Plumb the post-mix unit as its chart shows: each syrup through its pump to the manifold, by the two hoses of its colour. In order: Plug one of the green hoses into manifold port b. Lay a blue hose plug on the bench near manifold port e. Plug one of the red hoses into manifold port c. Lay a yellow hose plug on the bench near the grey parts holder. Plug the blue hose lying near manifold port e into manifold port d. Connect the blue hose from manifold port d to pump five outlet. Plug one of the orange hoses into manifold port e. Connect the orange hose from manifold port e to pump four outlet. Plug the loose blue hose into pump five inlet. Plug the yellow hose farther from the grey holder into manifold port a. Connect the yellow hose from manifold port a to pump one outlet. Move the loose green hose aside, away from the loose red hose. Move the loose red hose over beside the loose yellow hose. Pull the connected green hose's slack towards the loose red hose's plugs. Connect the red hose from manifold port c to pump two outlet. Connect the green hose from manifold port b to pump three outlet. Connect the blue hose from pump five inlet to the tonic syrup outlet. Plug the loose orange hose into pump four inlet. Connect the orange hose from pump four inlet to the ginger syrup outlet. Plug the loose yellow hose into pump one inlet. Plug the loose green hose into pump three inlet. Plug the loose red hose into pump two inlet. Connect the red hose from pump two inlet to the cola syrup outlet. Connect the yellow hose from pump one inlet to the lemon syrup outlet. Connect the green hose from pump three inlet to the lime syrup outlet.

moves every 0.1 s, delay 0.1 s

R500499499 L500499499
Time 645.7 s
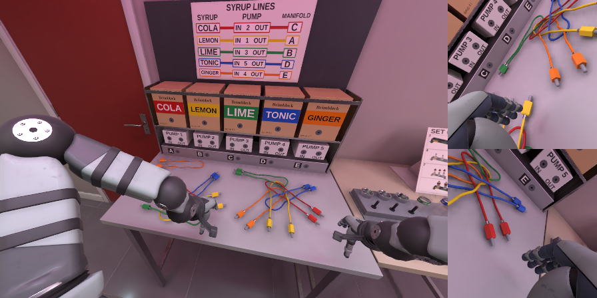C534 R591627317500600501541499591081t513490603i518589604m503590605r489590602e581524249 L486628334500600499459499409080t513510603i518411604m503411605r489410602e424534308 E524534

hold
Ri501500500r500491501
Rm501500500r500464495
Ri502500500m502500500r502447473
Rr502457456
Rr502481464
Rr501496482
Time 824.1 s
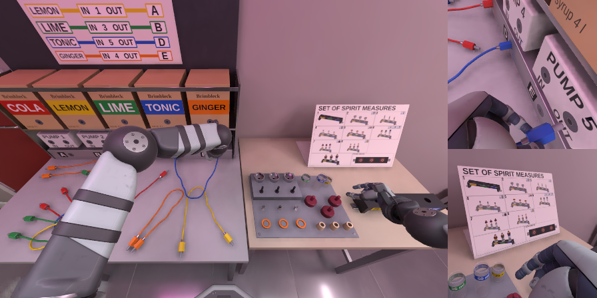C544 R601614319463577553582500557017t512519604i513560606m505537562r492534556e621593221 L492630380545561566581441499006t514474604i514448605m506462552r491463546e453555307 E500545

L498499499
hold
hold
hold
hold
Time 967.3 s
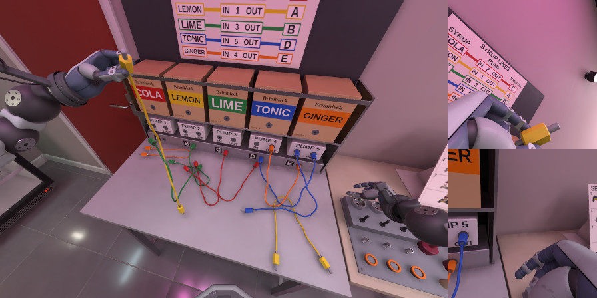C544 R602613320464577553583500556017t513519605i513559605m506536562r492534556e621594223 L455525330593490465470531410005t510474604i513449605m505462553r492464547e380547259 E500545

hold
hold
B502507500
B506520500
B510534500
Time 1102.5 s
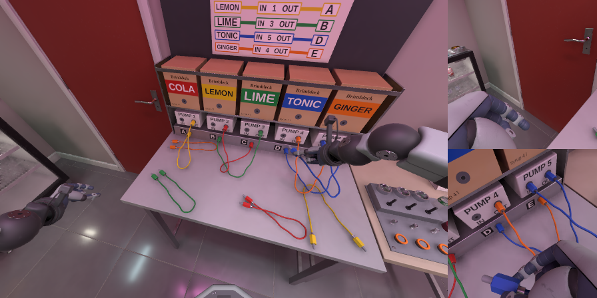C544 R564602350436556552575559529006t514526604i514551605m506537553r492536547e613546264 L396614320538577552581500442016t513481605i513440605m506464562r492466556e374595223 E500545

R511492533498521500500
R512494537499521499500e469489533
R513495538499522498500t502516495i502483494e465493534
R513495538499521499500t503519493i503480491
R512496538499519499500t503516495i503483494
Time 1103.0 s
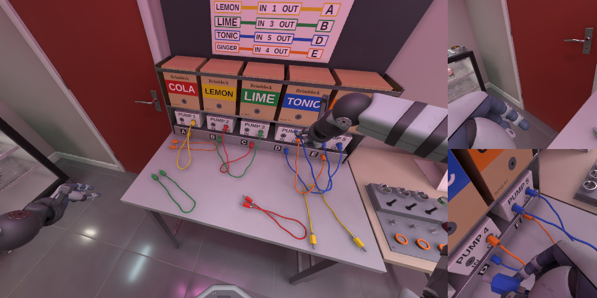C544 R571598370461559571580559495006t514526604i513551605m506537553r492536547e597538280 L396614320538577552581500442016t513481605i513440605m506464562r492466556e374595223 E500545

R511498535499515499500t503519493i504480491
R509502530499510500500t502522491i503477489
R508504524500505500500t503526489i505474487
R507505516t503528487i506472485
R505503509i506473486
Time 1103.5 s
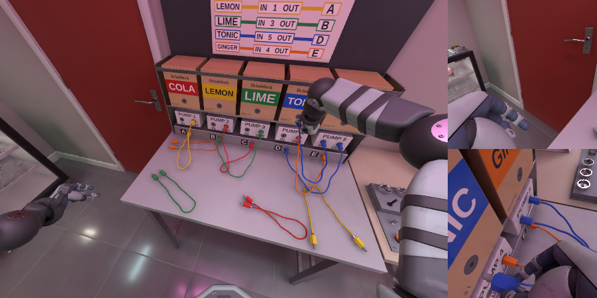C544 R576599387476560576578558479005t515526604i513551605m506537553r492536547e580541294 L396614319538577552581500442016t513481605i513440605m506464562r492466556e375595223 E500545

Rt501520493i504480492m500501499r499501499
Rt500514496i503485495
Rt500513496
Rt500512496i502486495m500500501
Rt500511496i501487495
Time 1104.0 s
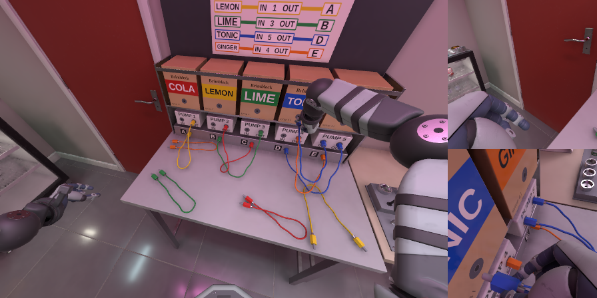C544 R577600389476560576578558479006t515526604i514551606m506538552r491537546e578542296 L396614319538577552581500441016t513481605i513440605m506464562r492466556e375595223 E500545

R501500499
R502500499t501513496i503485495
Rt501515496
R502500498i502485494
Ri502484494
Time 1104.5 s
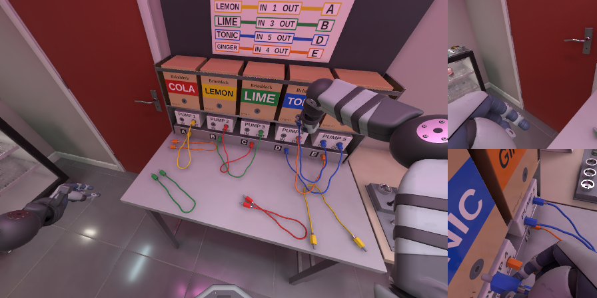C544 R577600389476560576578558479006t514526604i514551606m506538553r491537546e578542296 L396614319538577552581500441016t513481605i513440605m506464562r492466556e374595223 E500545

hold
hold
hold
hold
Rt502514495i502485494
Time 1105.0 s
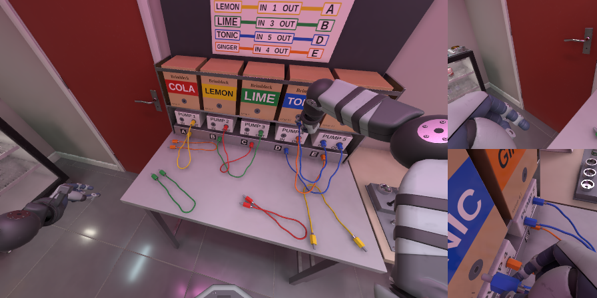C544 R577600389476560576578558479007t514526604i514551606m506538553r491537546e578542296 L396614319538577552581500442016t513481605i513440605m506464562r492466556e374595223 E500545

hold
hold
hold
hold
R501500500500501500500
R502500502500502500500
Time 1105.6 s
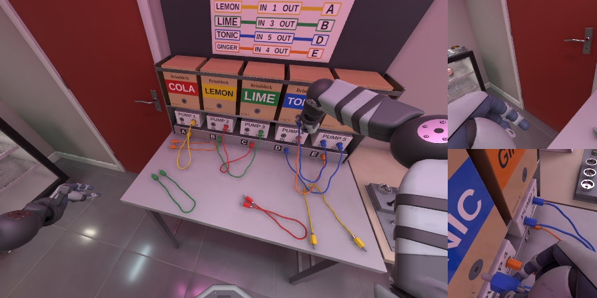C544 R577600389476560576578558479007t515526604i514551605m506538553r491537546e578542296 L396614319538577552581500441016t513481605i513440605m506464562r492466556e374595223 E500545

R503500503499502501500
R503499503499502501500
R502499502500502500500
R502500502500502500500
R503500502
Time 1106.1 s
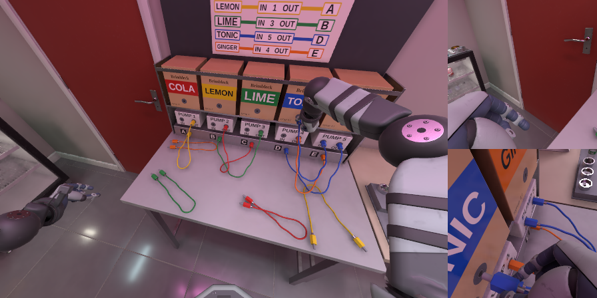C544 R578600391478561576577559476007t515526604i514551605m506538553r491537546e575544298 L396614319538577552581500442016t513481605i513440605m506464562r492466556e374595223 E500545

R502499503
R502499503501501500500
R502500502503502499500
R502500501504503499500
R501500501505503499500t502518494i502482493
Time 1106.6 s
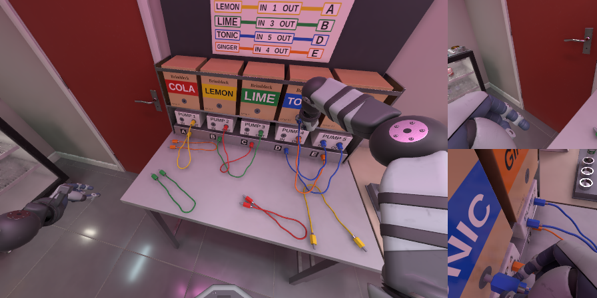C544 R578600393480560578577559475007t515526604i514551605m506538553r491537546e573545299 L396614319538577552581500442016t513481605i513440605m506464562r492466556e375595223 E500545

Rt502521492i503478491
R502500501t503524490i505476489
R502500501501501500500t504527488i506473486
Rt504529486i506470484
Rt505530485i507469482
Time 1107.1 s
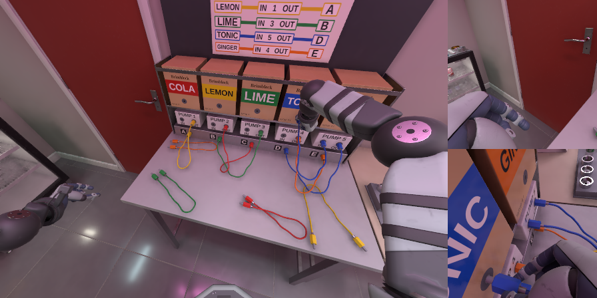C544 R579600394483556581577559475006t514527604i513551605m506538553r491537546e574545299 L396614320538577552581500442016t513481605i513440605m506464562r492466556e375595223 E500545

R502500500500500500500i507469483
R502499500501501500500t506539477i509461473r500499501
R501499501503502499500t507542471i511458467
R501499502505504498500t508544470i512457466
R501499503507505498500i512456465
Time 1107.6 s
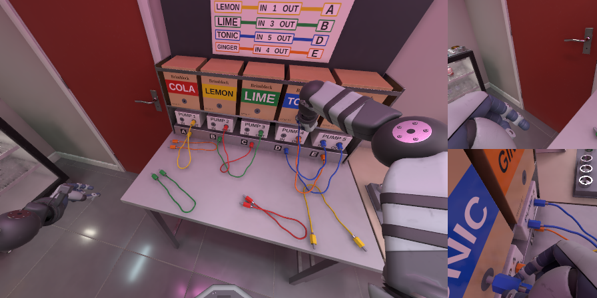C544 R578600394485555582577559475004t514528603i513552605m506538553r491536547e574545299 L396614320538577552581500442016t513481605i513440605m506464562r492466556e375595224 E500545

R501499504508506498500t506540471
R501499504509507498500i512452464
R501499505508506498500t505536473
R502497505
R502496507
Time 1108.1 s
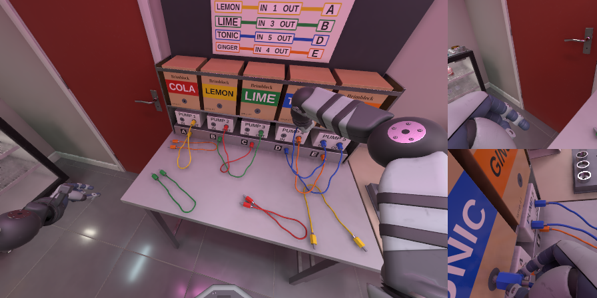C544 R578600396495544589577559475000t514535601i512558606m506538553r491536548e573546300 L396614320538577552581500442016t513481605i513440605m506464562r492466556e375595224 E500545

R502496510
R502496511
R502497510t506532476
R502497510
R502496509
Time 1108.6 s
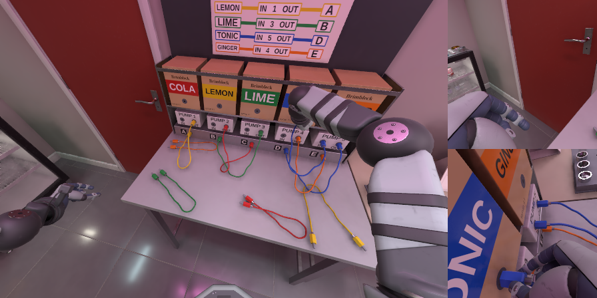C544 R578599399496544590576559474000t514539600i512562606m506538553r491536547e570548302 L396614320538577552581500442016t513481605i513440605m506464562r492466556e375595224 E500545

R503495509
R503495510
R503495511503500500500
R503495511
Rt507527479
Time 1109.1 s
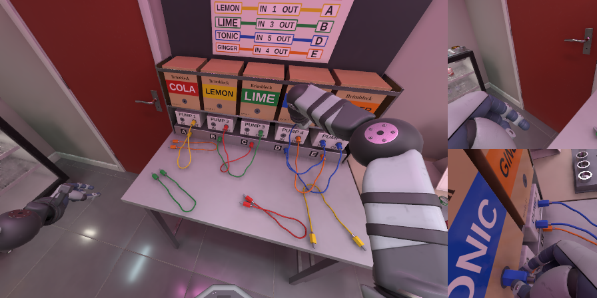C544 R577598400497545589576559474000t512542599i511565606m506538553r491536548e568548304 L396614320538577552581500442016t513481605i513440605m506464562r492466556e375595225 E500545

hold
hold
R505499505t506524483i513444467
R507503500t503509495i508458484m500499504r501499502
R508505498t501487504i503483497m500498506r501498506
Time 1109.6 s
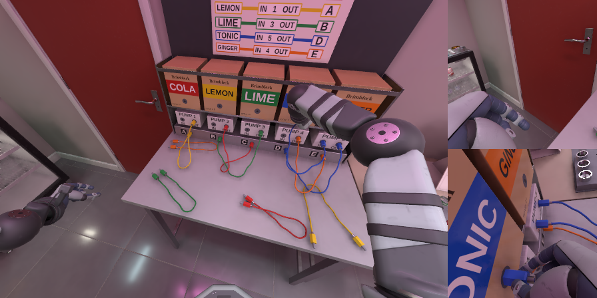C544 R577598400497544590576559474000t512542599i511565606m506538553r491536548e569548303 L396614320538577552581500441016t513481605i513440605m506464562r492466556e375595225 E500545

R507505496t500480505i501496500m500498507r500499506
R504503498t500482503i501501500m499500506r500499506
R501500497t499486502r500499506
R499494491499499500500t500495500m500500502
R498490483497497501500t500501500m500500501r500500504
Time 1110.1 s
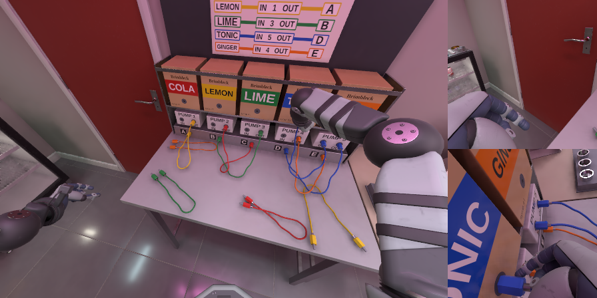C544 R579599397496543590576560475019t513517605i513559606m505537562r492533556e572547300 L396614320538577552581500441016t513481605i513440605m506464562r492466556e374595223 E500545

R496486475496496502500
R493483467495496502500r500501499
R489486458496497501500r500500498
R486492452497498501500r500500498
R484496449e510476477
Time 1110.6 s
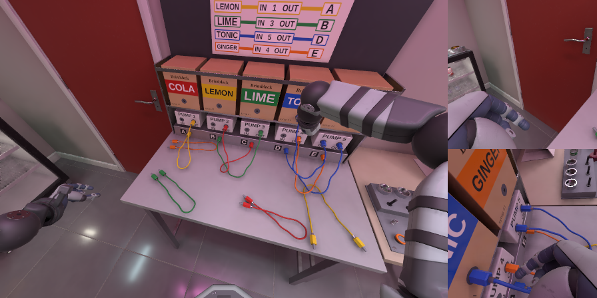C544 R574593380490549587576560475017t513519605i513560606m505536562r492534557e581538292 L396614319538577552581500441016t513481605i513440605m506464562r492466556e374595223 E500545

R484498447498500500500r500500499e500469475
R484499445e494467474
R484500447e493473476
R488500458e495483482
R493501471
